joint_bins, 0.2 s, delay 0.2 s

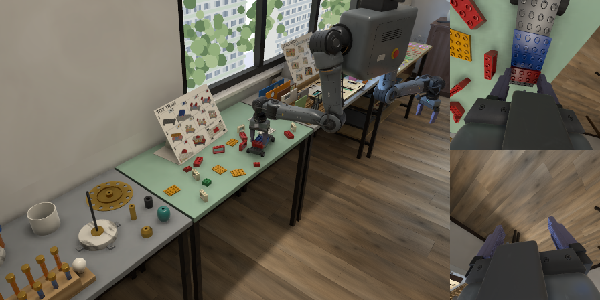R joints -2 -3 96 97 31 -95 -22, -55 -603 77, 0 0 -100, -97 26 0, 94. L joints -18 -8 24 111 -11 -92 -74, 296 353 69, 0 0 -100, -87 -50 0, 57. Torso joints 564. Base. Camera -960 1433 1080, 69 -48 -54, -57 -82 0

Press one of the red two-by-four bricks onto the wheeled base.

128 128 128 128 128 128 128 255 126 129 127 125 128 131 129 127 128 128 128 128
